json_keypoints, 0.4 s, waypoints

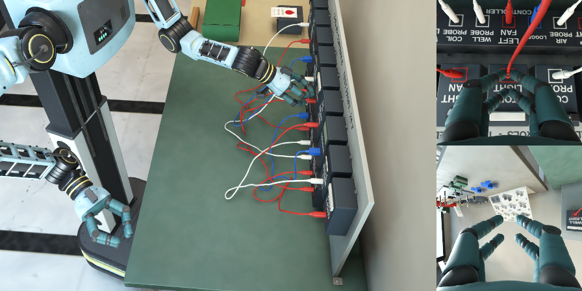R 354 -421 226, 87 -32 -37, 35 94 1, 18, tips 19 -17 131, 19 17 131, -19 17 131, -19 -17 131. L 622 204 220, 80 27 -53, -32 95 0, 2, tips 18 7 131, 19 -11 131, -19 -6 131, -19 6 131. Base. Camera 748 -775 1112, -25 59 -76, 92 39 0
{"right": {"points": [249.5, -382.7, 270.8, 347.3, -439.0, 225.8, 360.4, -403.6, 226.0], "thumb": [18.6, -16.7, 130.9], "index": [18.6, 17.3, 131.1], "middle": [-18.6, 17.0, 131.1], "ring": [-18.6, -17.0, 131.2]}, "left": {"points": [525.3, 171.1, 283.4, 618.1, 214.4, 219.9, 625.3, 193.4, 219.9], "thumb": [18.2, 7.5, 130.9], "index": [18.6, -10.9, 131.2], "middle": [-18.6, -6.4, 130.7], "ring": [-18.6, 5.9, 130.6]}, "base": [0.0, 0.0, 0.000]}

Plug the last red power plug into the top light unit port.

{"right": {"points": [249.3, -382.9, 270.8, 347.0, -439.4, 225.8, 360.3, -403.4, 226.0], "index": [18.6, 17.4, 131.1], "middle": [-18.6, 16.3, 131.2], "ring": [-18.6, -17.1, 131.1]}, "left": {"points": [524.6, 171.0, 282.5, 617.4, 214.7, 219.2, 624.8, 193.2, 219.2], "thumb": [18.1, 12.7, 130.7], "index": [18.6, -13.0, 129.9], "middle": [-18.6, -12.0, 130.3], "ring": [-18.6, 11.5, 130.2]}, "base": [-0.2, -0.1, 0.000]}
